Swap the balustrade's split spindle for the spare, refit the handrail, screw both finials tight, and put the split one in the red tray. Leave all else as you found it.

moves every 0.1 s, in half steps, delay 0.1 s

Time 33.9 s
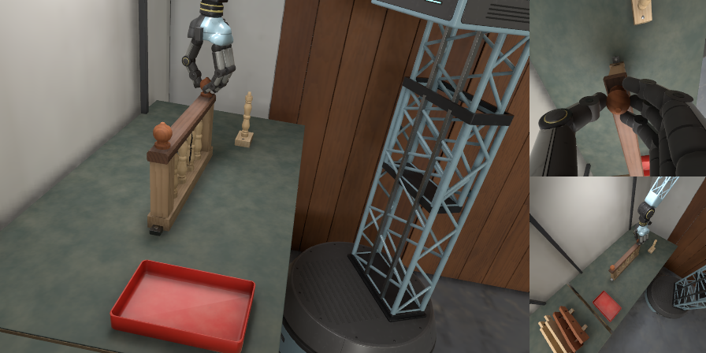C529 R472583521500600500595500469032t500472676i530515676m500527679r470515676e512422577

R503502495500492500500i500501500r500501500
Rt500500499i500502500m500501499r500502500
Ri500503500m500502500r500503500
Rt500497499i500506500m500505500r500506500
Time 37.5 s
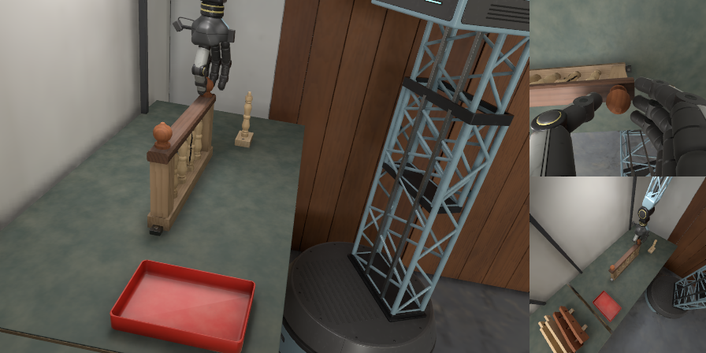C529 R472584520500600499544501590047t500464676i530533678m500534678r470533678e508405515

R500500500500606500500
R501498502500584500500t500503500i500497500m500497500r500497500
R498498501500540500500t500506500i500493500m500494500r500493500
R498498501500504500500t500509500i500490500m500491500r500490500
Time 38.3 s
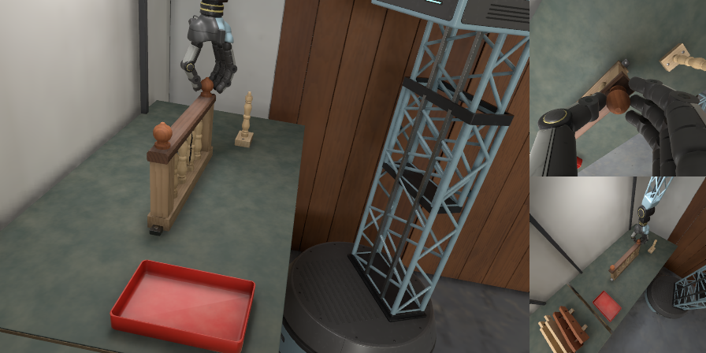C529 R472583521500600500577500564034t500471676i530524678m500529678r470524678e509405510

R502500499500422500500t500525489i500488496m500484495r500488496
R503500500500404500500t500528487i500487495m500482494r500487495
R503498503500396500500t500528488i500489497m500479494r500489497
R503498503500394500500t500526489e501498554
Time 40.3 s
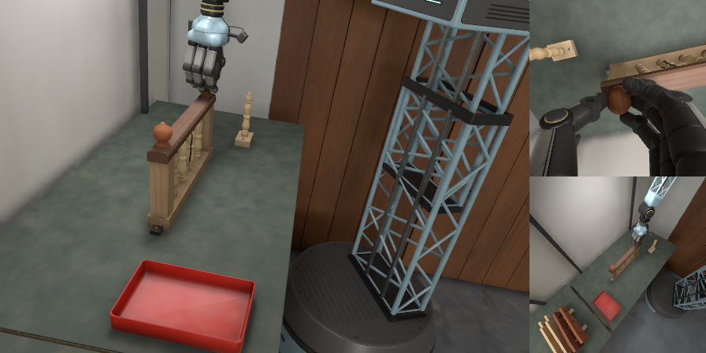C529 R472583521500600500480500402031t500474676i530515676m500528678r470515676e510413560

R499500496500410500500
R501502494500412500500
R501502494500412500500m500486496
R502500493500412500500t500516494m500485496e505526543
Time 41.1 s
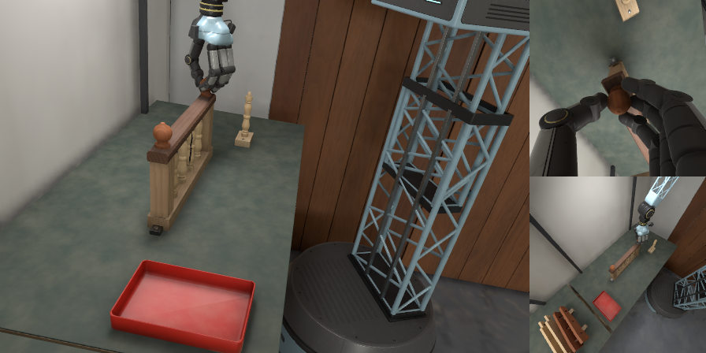C529 R472583521500600500590500456031t500474675i530513675m500528678r470513675e512422576

R503502495500462500500t500499500i500501500m500500501r500501500e502512514
R503502495500484500500m500501500
Ri500502500r500502500
Rt500500499i500502500m500501499r500502500
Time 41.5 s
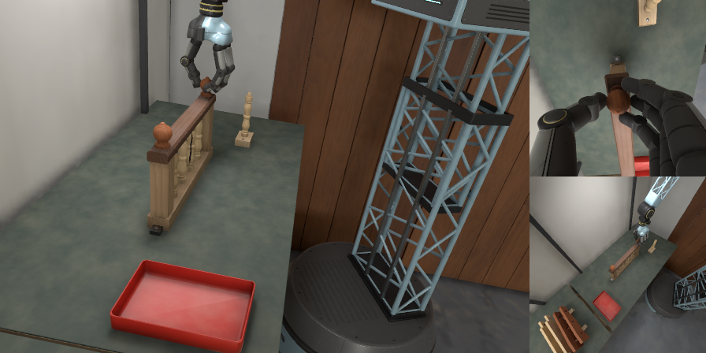C529 R472583521500600500596500473035t500471676i530514675m500529679r470514675e513423578

Rt500499500i500503500m500502500r500503500
R503500500t500495500i500508501m500505500r500508501
Rt500492500i500515502m500507500r500515502
Rt500491500i500514503m500505500r500514503
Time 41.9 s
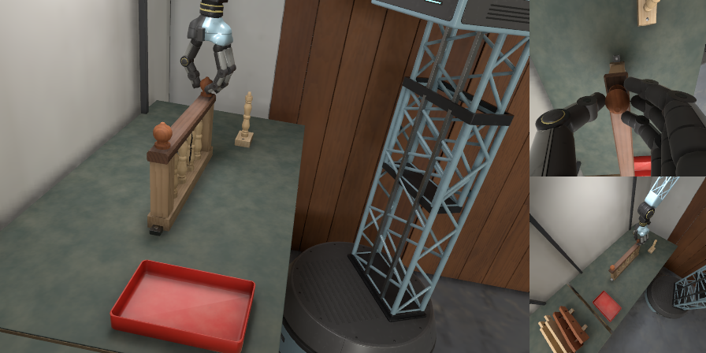C529 R472584520500600500596500472043t500467676i530522676m500534678r470522676e513423578

Rt500496500i500510502m500501500r500511502
Rt500501500i500506501
R500500500500512500500t500502500m500498499
R500500500500534500500m500498500
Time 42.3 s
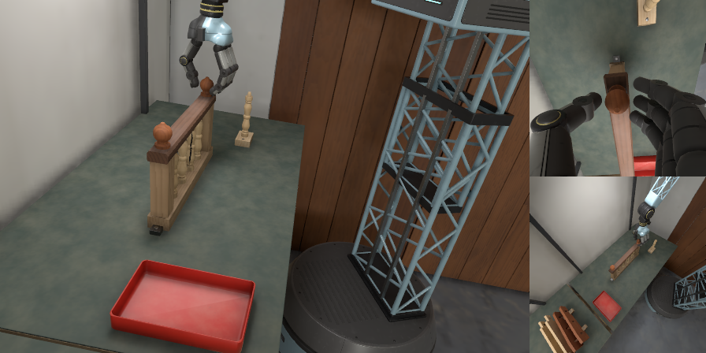C529 R472584521500600500595500469048t500464676i530533678m500535678r470532678e512423578

R500498500500556500500m500499500
R500498497500574500500r500501500e496484477
R502500499499582498500
R500500500499584498500
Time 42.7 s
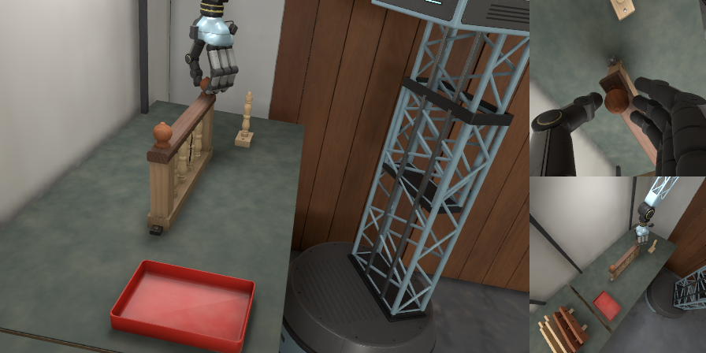C529 R472584520500600500567500426046t500464676i530533678m500534678r470533678e512420573

R498500501500584500500
R500498500500586500500e495482465
R502500499500588500500
R501500502500588500500
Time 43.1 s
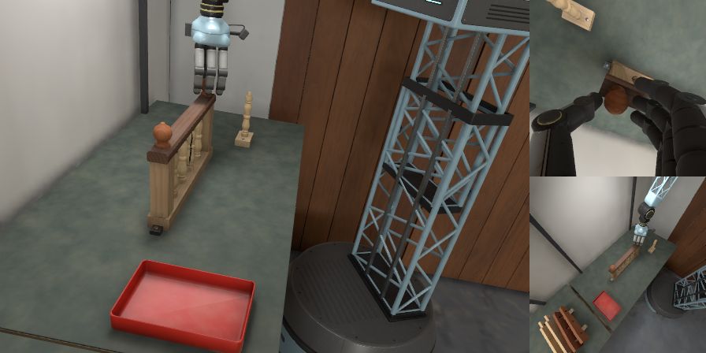C529 R472584521500600500507500400046t500464676i530533678m500534678r470533678e511415565

R500500500499590498500
R500498497500592497500e494484458
R500498500502594499500
R498500501500598500500
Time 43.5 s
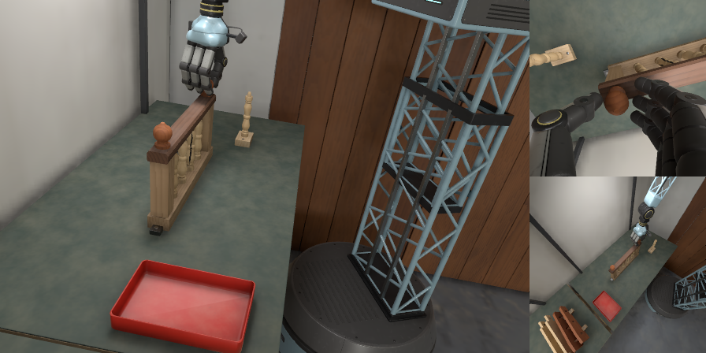C529 R472583521500600500441500419046t500464676i530533678m500534678r470533678e509411554

R500500500500602500500
R500498500500604500500e498486447
R501500502500604500500
R501500502499606498500
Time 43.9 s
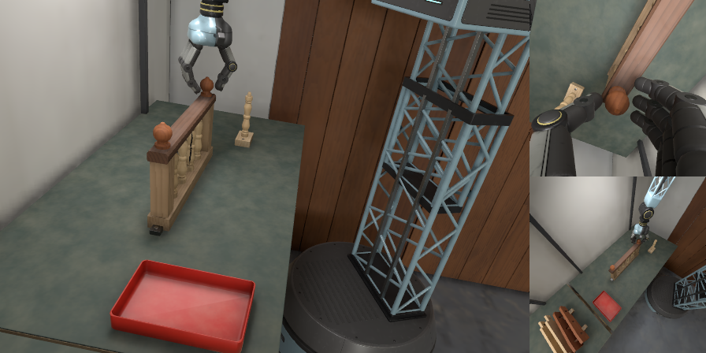C529 R472584521500600500401500485046t500464676i530533678m500534678r470533678e509407542

R500498500499606498500
R500500500502604499500
R500500500502604499500
R499500498500606500500
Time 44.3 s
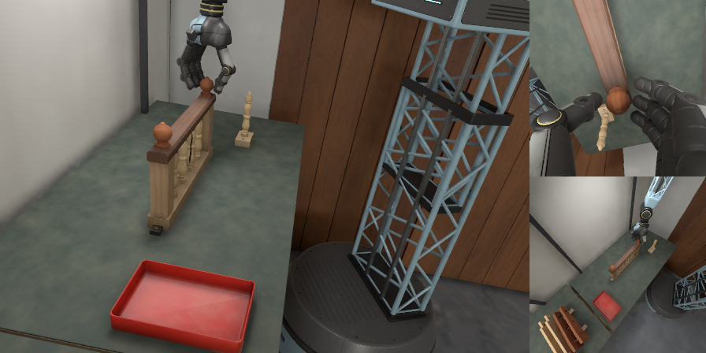C529 R472583520500600500421501561046t500464676i530533678m500534678r470533678e508405531

R500500500500606500500
R501500502500604500500e499498462
R500500500500604500500
R500500500500606500500
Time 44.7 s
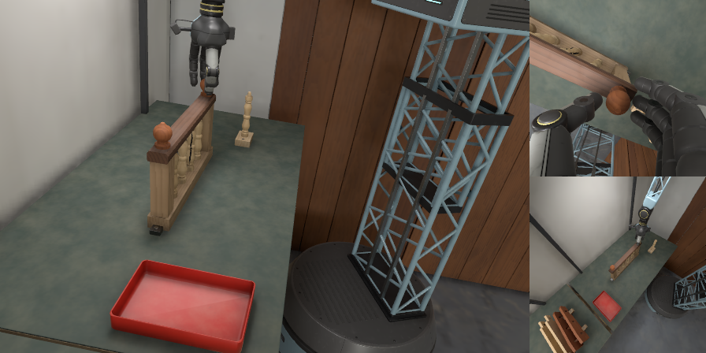C529 R472583521500600499490501600046t500464676i530533678m500534678r470533678e508405523

R500500500500606500500
R502500499502604499500e501500460
R500500500502604499500
R500500500500604500500m500499500
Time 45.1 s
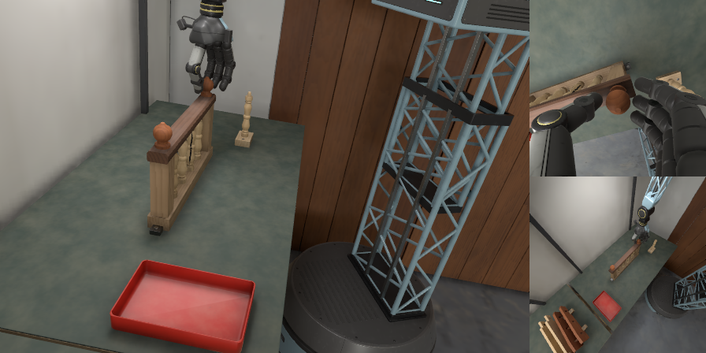C529 R472583520500600500558500582046t500464676i530533678m500534678r470533678e508405516

R500498500500572500500t500504500i500496500m500496500r500496500
Rt500508500i500493500m500492500r500493500
R501498502500496500500t500510500i500490500m500490500r500490500
R500500500500484500500t500504499i500498500m500498499r500498500
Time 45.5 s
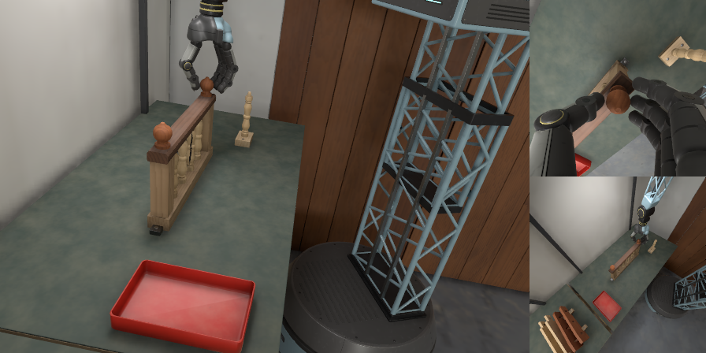C529 R472583520500600499585500552035t500470676i530527678m500528679r470527678e509405511

R500500500500474500500t500513495i500496498m500494497r500496498
R500500500500464500500t500523490i500491496m500487495r500491496
R500500500500440500500t500527488i500488496m500484495r500488496
R501498502500414500500m500483495
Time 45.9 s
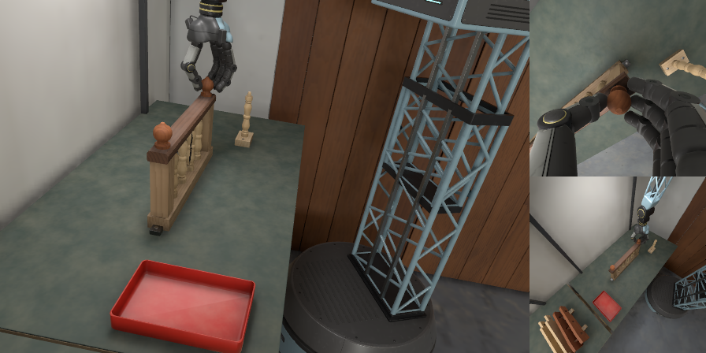C529 R472583520500600500572500570031t500474674i530520675m500529678r470520675e509405512

R503498503500398500500t500526489i500493498m500479494r500493498
R504498505500394500500t500525490i500495499m500477494r500495499
R502498506498394501500t500525490
R502498506498394501500m500476493
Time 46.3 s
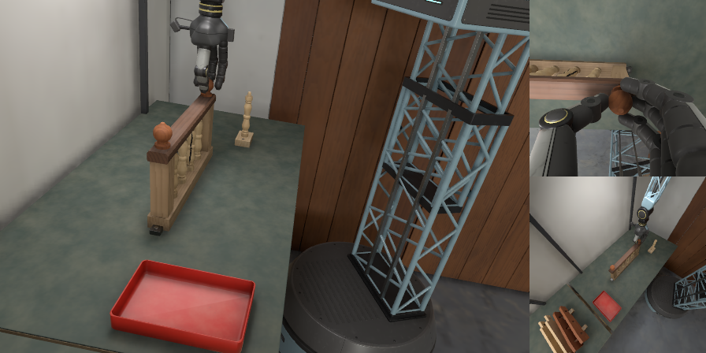C529 R472583520501600500504500600030t500476674i530512673m500530678r470512673e508405518

R499498506498394501500i500498500m500475493r500498500e502500556
R497498505498396501500t500524490i500499500m500476493r500499500
R497498505498396501500t500523491i500500501m500476494r500500501
R495498504498394501500t500521492i500502501m500477494r500502501
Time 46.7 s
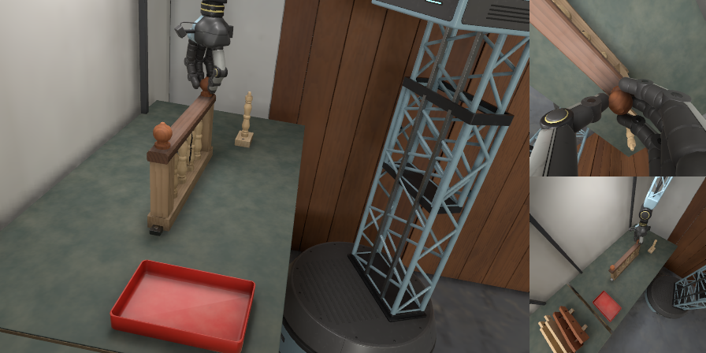C529 R473583520500600500425500566030t500476674i530510673m500530678r470510673e509405529

R495500504500394500500t500520492m500478494
R494500502499394498500t500519493i500502501m500479494r500502501
R493500501499394498500t500517494i500503501m500480495r500503501e502514571
R494500499498394501500
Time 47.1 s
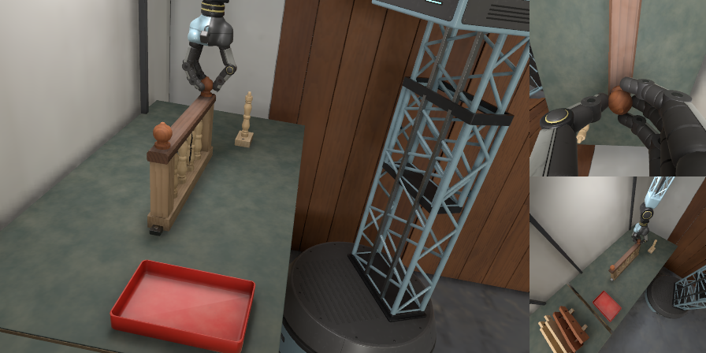C529 R473583521500600500400501492031t500475675i530512674m500530678r470513674e509407540

R493500498498394501500t500516494m500481495
R495500497500394500500
R495500497500396500500i500501500m500482495r500501500e503524570
R496502495500398500500
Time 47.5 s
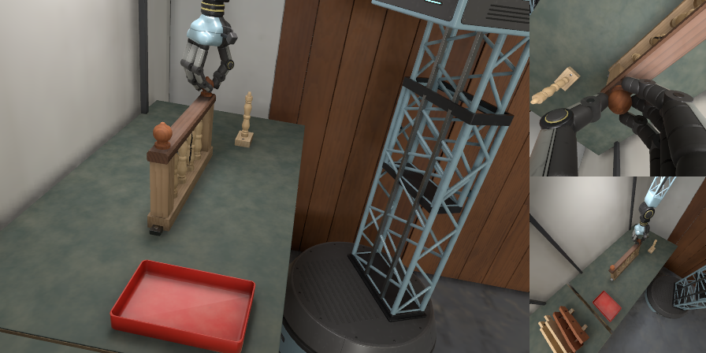C529 R473583521500600500428500430031t500475675i530514675m500529679r470514675e509409549

R498502494497402500500
R496502493497406500500
R499502493500408500500t500519493i500499500m500481495r500499500
R499502493500410500500e503524541
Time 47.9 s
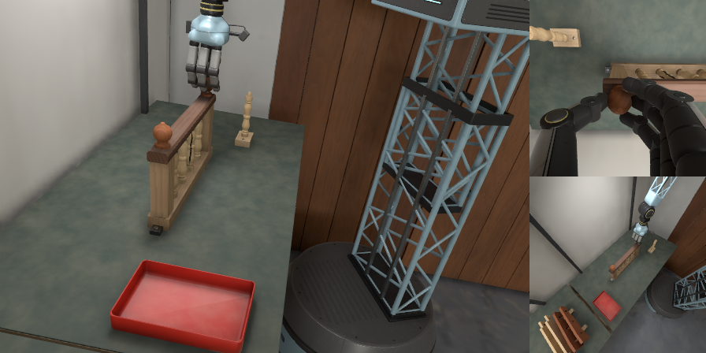C529 R472583522500600500501500400031t500475675i530514675m500529679r470515675e511415564

R501502492500410500500
R502502493498410501500
R502502493498412501500t500518493e505524537
R504502492500412500500
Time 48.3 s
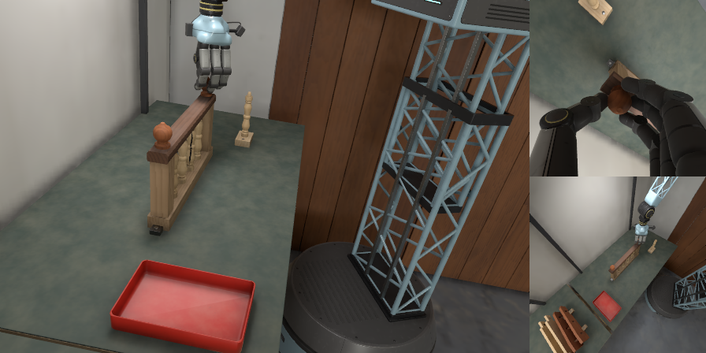C529 R472583521500600500556500417031t500475675i530514675m500529679r470514675e512418571

R505502493500414500500
R505502493500420500500t500513495i500501500m500487496r500501500e506530539
R505502493500442500500t500504499m500495499e506530539
R505502496498468501500t500501500m500501500
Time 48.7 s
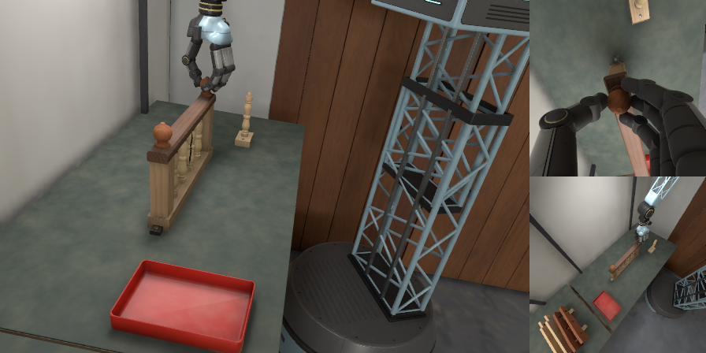C529 R472583521500600500594500467032t500473675i530514675m500529679r470514675e513425581

Rt500500499
R505502496500496500500t500500499i500501500m500501500r500501500
Ri500502500m500502500r500502500
Rt500499500i500503500m500504500r500503500
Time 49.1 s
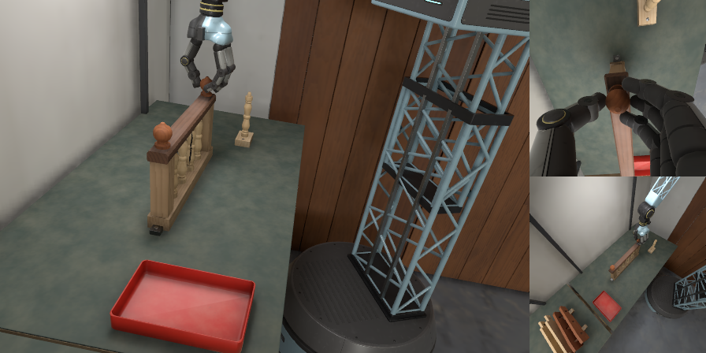C529 R472583521500600500596500473036t500471675i530515675m500530679r470515675e513425581

R502500499t500495500i500511502m500506500r500511502
Rt500492500i500515502r500514502
Rt500492500i500513502r500513502
R500500500500502500500t500497501i500509502m500500499r500509502
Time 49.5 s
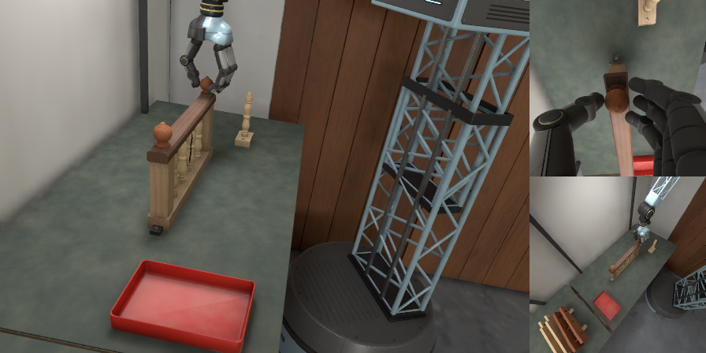C529 R472583520500600500596500473047t500465675i530527676m500535679r470526676e513425581

R500500500500520500500m500498499
R500500500500542500500t500501500
R500500500500562500500t500501500m500499500e491468455
R499498498500576500500i500501500
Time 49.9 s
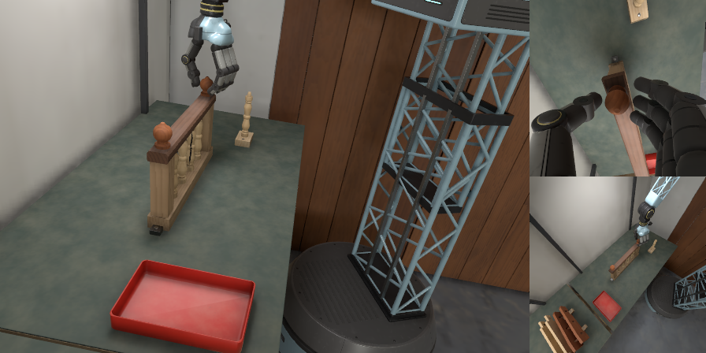C529 R472584521500600500584500446047t500464676i530533678m500534678r470533678e512422576

R499498498500584500500
R500500500499586498500
R500498503499588498500
R500500500502588499500
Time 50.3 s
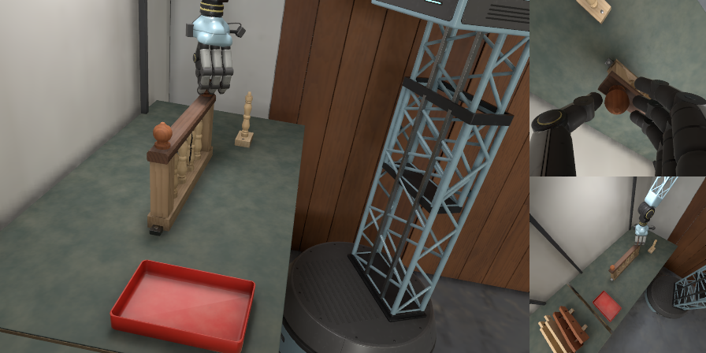C529 R472583521500600499534499406047t500464676i530533678m500534678r470533678e511416567

R502500499502588499500
R502500499500590500500e495482460
R501498502500594500500
R500498500499596498500
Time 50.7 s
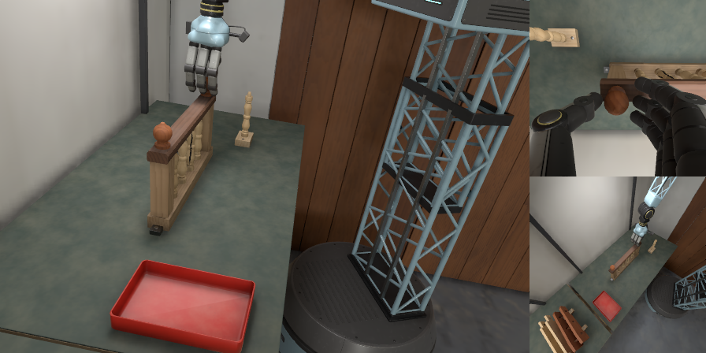C529 R472583521500600500466500406047t500464676i530533678m500534678r470533678e510411557

R499500498499598498500
R500500500500600500500
R501500502502602499500
R500500500502604499500
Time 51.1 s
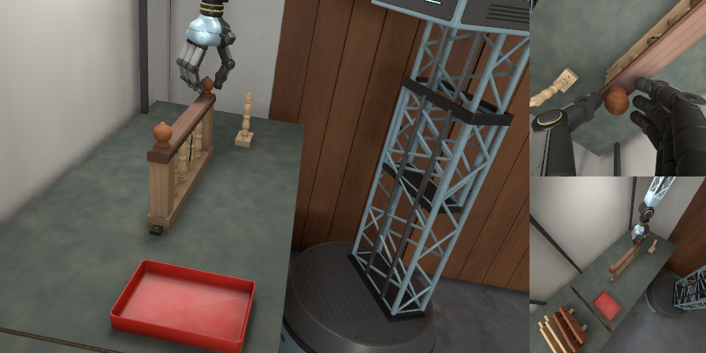C529 R472583521500600499415500447047t500464676i530533678m500534678r470533678e509408548

R498500501500606500500
R500498500500606500500
R502498499500606500500e498494457
R500500500500604500500
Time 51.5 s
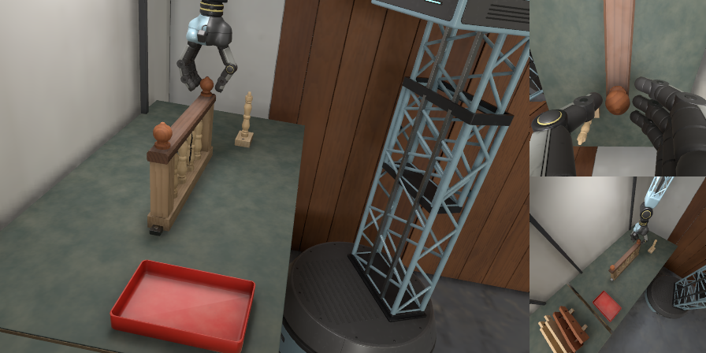C529 R472583520500600500406500535047t500464676i530533678m500534678r470533678e509405533

R500500500500604500500
R500500500500606500500
R500500500500606500500
R500500500500604500500
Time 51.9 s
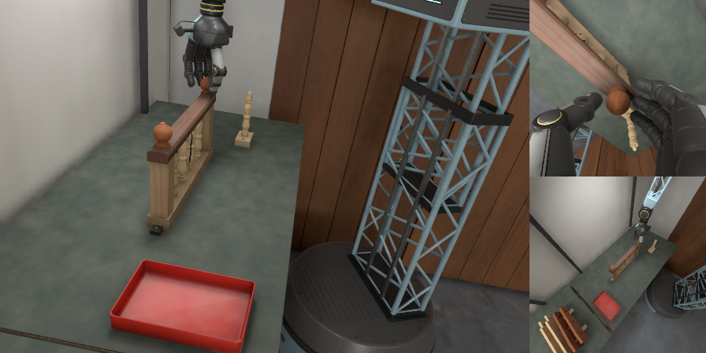C529 R472583520500600500452500588047t500464676i530533678m500534678r470533678e508405526

R500500500500604500500
R501500502500606500500
R501500502500606500500
R500500500500604500500e502502462
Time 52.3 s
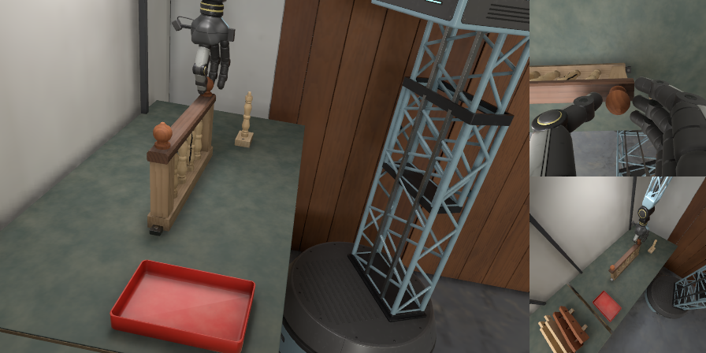C529 R472583521500600499540501591047t500464676i530533678m500534678r470533678e509405515

R500500500500604500500
R500498500500590500500t500503500i500498500m500498500r500498500
R500498500500550500500t500506500i500494500m500494500r500494500
R502498499500510500500t500509500i500491500m500491500r500491500
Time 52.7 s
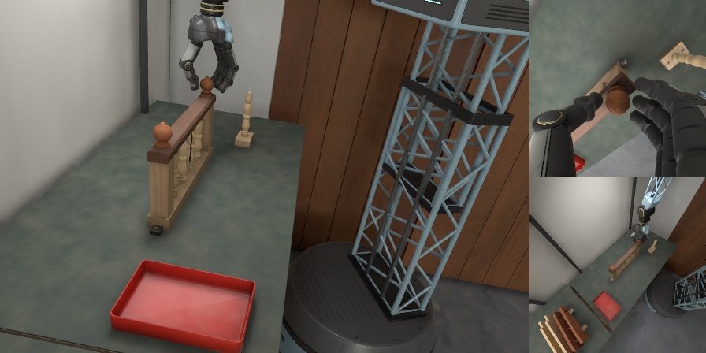C529 R472583520500600500586501551042t500466676i530531678m500532678r470531678e509405508

R501500502502488499500t500505500i500490500m500490500r500495500
R500500500502478499500t500505500i500495500m500501500r500495500
R500500500500470500500t500503499i500500499m500499499r500499500
R498500501500454500500t500515495i500496498m500492497r500494498
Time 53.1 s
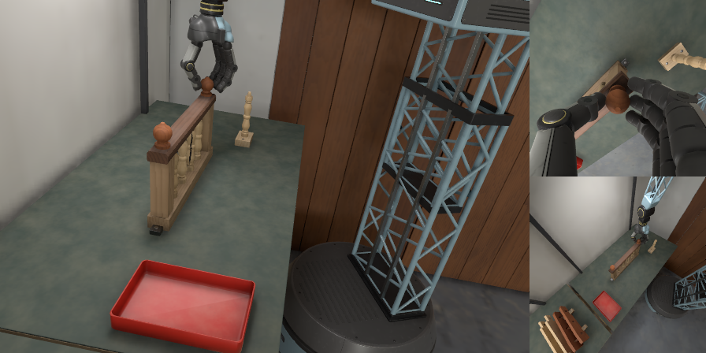C529 R472583520500600500578500563035t500471676i530524678m500529678r470524678e509405509

R500500503500426500500t500525490i500489496m500484495r500489496
R502500499500404500500t500530487i500486496m500482495r500486495
R503498500500396500500m500481495
R503498503500396500500i500494498m500478494r500493498e499496552
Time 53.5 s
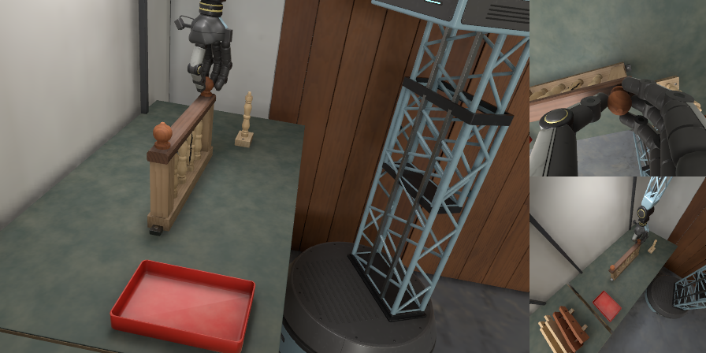C529 R472583520500600500523500597030t500476675i530511674m500529678r470511673e509405515

R504498505500396500500t500525490i500497500r500497500
R502498506497394500500t500522491i500500501m500479494r500500501
R499498506497394500500t500520493i500502502m500482496r500503502
R499498506498396501500t500517493i500504501m500484496r500504501
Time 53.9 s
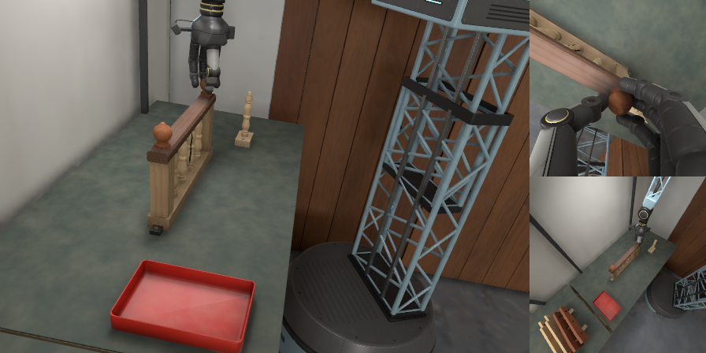C529 R472583520500600500447500585030t500475675i530510674m500529678r470510674e509405525

R498500504500396500500t500515495i500504501m500485497r500504502
R498500504499396498500t500513495i500504501m500486497r500504501
R495500504499394498500t500512496i500503501m500485496r500503501
R495500504498394501500
